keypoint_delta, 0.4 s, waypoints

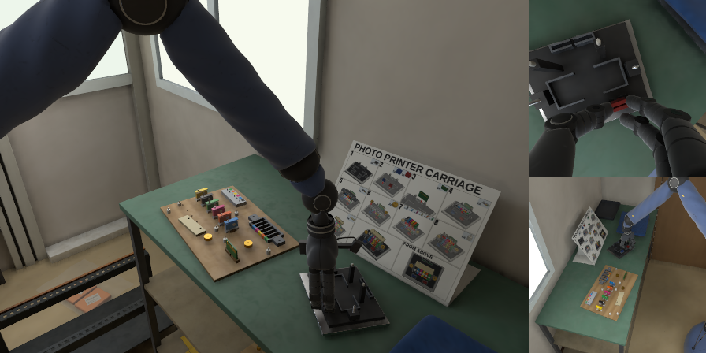R 135 692 691, 9 99 -11, -21 -9 -97, 13, tips 0 -18 176, 15 21 179, -15 14 176. Base. Camera 736, 0 47 88, 100 1 0

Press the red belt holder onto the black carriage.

R500501501501501508497500491t500495500i500504500m500506501 B500500500
